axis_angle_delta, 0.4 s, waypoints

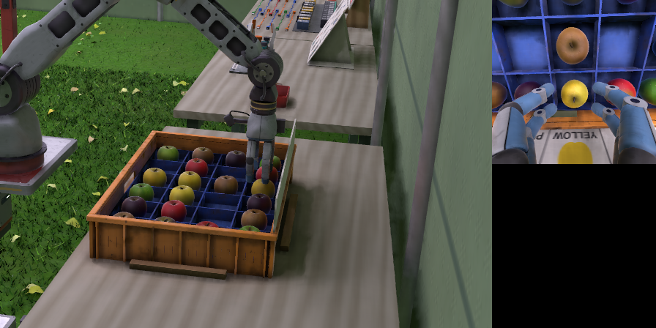R 918 -16 105, 1 0 -100, 0 100 0, 58, tips 19 -37 146, 18 37 147, -18 36 146, -18 -37 147. Base. Camera 1075 -1788 797, -10 93 -35, 99 13 6

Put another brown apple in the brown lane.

position: -7.3 0.0 1.1; rotation: 0.11 0.99 0.01 0.1; gripper: 6.2; thumb: 0.0 -0.2 0.0; index: 0.0 0.2 0.0; middle: 0.0 0.3 0.0; ring: 0.0 -0.2 0.0
